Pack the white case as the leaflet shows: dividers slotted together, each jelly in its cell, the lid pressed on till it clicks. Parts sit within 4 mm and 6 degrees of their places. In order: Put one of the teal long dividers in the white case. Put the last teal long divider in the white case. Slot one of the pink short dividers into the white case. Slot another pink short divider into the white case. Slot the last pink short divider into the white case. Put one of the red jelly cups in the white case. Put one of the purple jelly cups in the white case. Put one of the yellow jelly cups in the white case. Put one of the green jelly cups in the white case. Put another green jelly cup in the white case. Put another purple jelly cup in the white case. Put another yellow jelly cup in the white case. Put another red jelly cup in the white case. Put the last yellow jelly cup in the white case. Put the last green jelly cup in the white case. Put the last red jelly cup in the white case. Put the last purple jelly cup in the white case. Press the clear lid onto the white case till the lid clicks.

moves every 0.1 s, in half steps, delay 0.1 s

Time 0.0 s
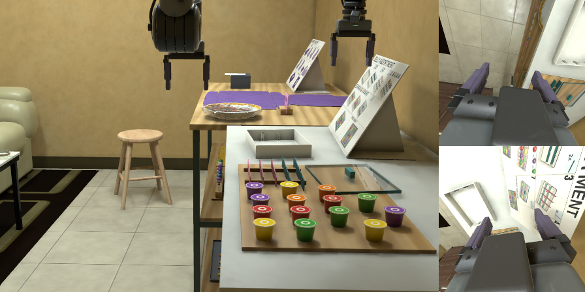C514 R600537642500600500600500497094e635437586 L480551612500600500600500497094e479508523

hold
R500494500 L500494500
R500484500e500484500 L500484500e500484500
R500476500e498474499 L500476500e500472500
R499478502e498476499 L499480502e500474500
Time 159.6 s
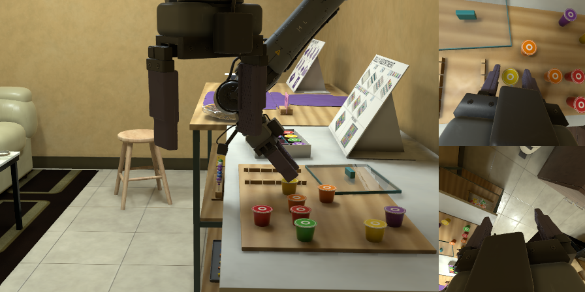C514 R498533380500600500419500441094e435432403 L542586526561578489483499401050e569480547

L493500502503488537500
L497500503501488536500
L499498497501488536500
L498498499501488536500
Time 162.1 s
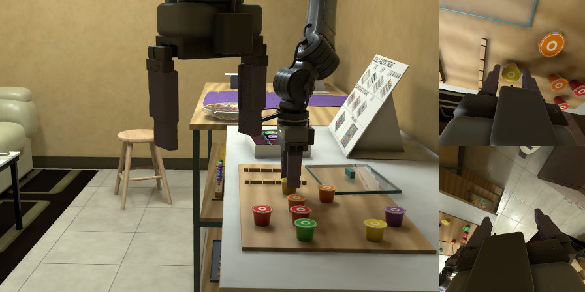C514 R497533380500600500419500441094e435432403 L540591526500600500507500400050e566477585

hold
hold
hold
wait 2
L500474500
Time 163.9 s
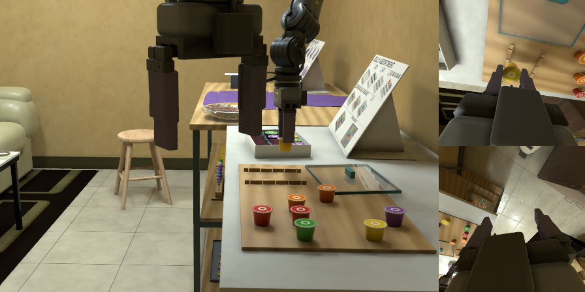C514 R498533380500600500419500441094e435432403 L543577570500600490507490401039e574443607

L507500599492500498500
L507500599492500499500
L509500600494500500500
L507500599494500500500
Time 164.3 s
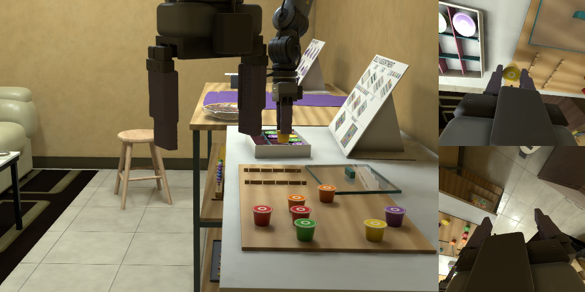C514 R497533380500600500419500441094e435432403 L545577592501599485507485401039e573438610

L505502594494500500500
L505506573
L505512550498500499500
L503516524
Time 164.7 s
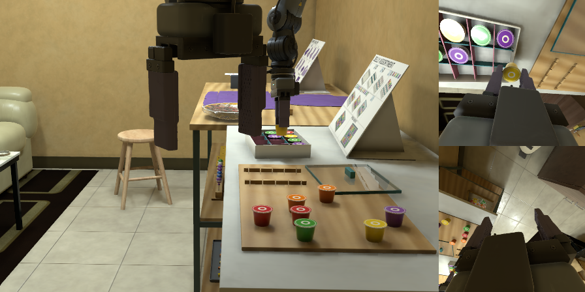C514 R497533380500600500419500441094e435432403 L546577612501598481507481402039e571439613

L499514508
L500510500
L501506498
hold
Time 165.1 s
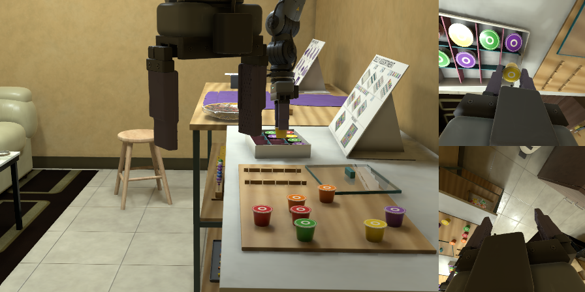C514 R497533380500600500419500441094e435432403 L547580616501598480507480402039e568442614

hold
hold
L500516500
L502532501
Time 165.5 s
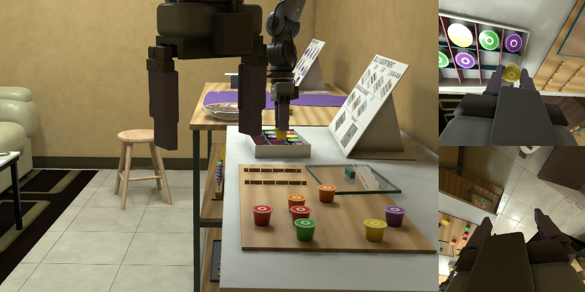C514 R498533380500600500419500441094e435432403 L547581615501598480507480402039e568442614

L500538500
L500534500500498500500
L498528499
L500518500e492522498
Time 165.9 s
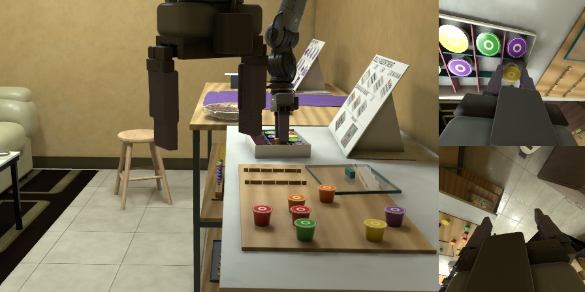C514 R498533380500600500419500441094e435432403 L547588615501598480507480402039e565448615

L500508500e499510496
L500502500e501504498
hold
hold
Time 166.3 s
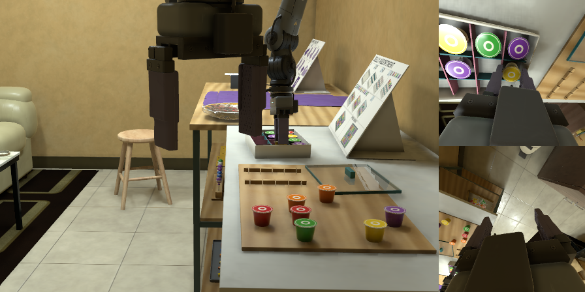C514 R498533380500600500419500441094e435432403 L547591616501598480508480402039e564451614

L500502500500500500507
hold
hold
hold
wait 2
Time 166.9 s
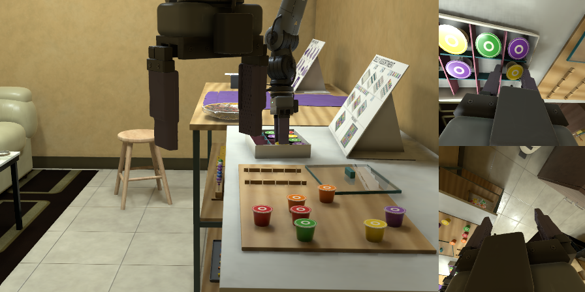C514 R498533380500600500419500441094e435432403 L547591616501598481508481402046e564451614

hold
hold
L499472497
L499446491500500500503
L502448461
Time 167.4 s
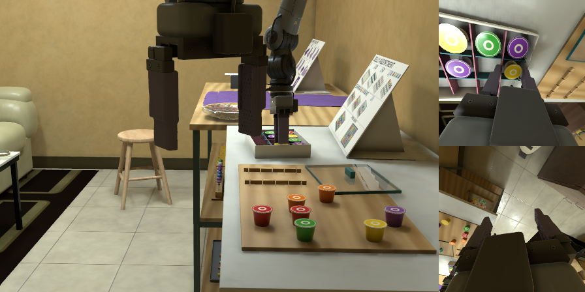C514 R497533380500600500419500441094e435432403 L547590615501598480508480402046e565449614

L495466425502502501500
L493484401504500499500
L493494394504500499500
L493498394504500501500
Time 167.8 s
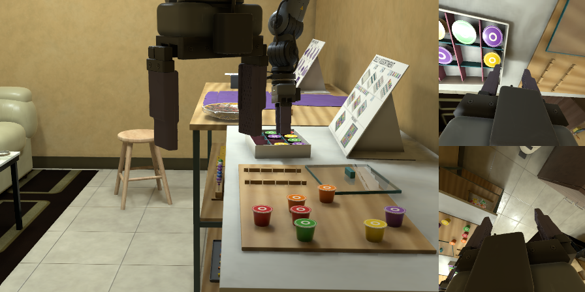C514 R498533380500600500419500441094e435432403 L546580601502598482507482402049e571441612

L493500394506500502500
L493502394
L493500393504500501500
L493500394506500502500
